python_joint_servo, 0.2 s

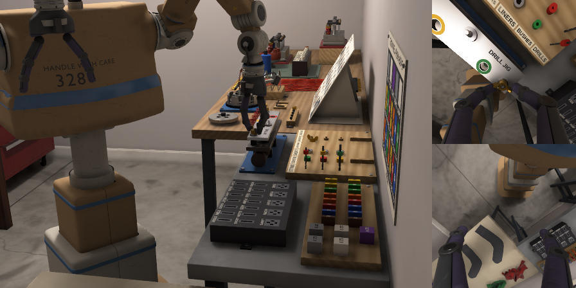R joints 157 19 -112 115 -62 56 99, 278 -154 1175, 0 0 -100, 0 100 0, 126, tips 0 -74 146, 0 74 147. L joints 134 -12 131 137 41 10 -26, 259 386 962, 0 0 -100, 100 -2 0, 27, tips 0 22 146, 0 -22 147. Torso joints 512. Base. Camera 1426 -536 1403, -79 53 -31, 57 82 -3
right.servo_j([2.737, 0.326, -1.960, 2.012, -1.077, 0.978, 1.720])
right.gripper.move(0.126)
right.move_thumb(0.000, -0.074, 0.146)
right.move_index(0.000, 0.074, 0.147)
left.servo_j([2.346, -0.202, 2.287, 2.399, 0.712, 0.182, -0.451])
left.gripper.move(0.027)
left.move_thumb(0.000, 0.022, 0.146)
left.move_index(0.000, -0.022, 0.147)
torso.move(0.512)
base.move(0.000, 0.000, 0.000)

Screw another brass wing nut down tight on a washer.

right.servo_j([2.736, 0.326, -1.960, 2.013, -1.077, 0.977, 1.721])
left.servo_j([2.343, -0.199, 2.286, 2.405, 0.710, 0.175, -0.633])
left.gripper.move(0.000)
left.move_thumb(0.000, -0.003, 0.135)
left.move_index(0.000, 0.012, 0.130)
